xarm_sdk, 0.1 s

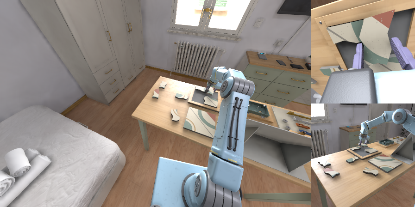R 788 -98 72, 30 1 -95, -20 -98 -7, 54. Base. Camera 17 200 660, 65 14 -75, 21 -98 0
arm.set_servo_cartesian([787.7, -98.2, 72.0, -175.9, -17.2, -12.7])
arm.set_gripper_position(637)
base.move(0.0, 0.0, 0.0)

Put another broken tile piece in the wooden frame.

arm.set_servo_cartesian([787.3, -109.5, 69.2, -175.9, -17.2, -16.9])
arm.set_gripper_position(527)
base.move(0.1, 0.2, 0.0)
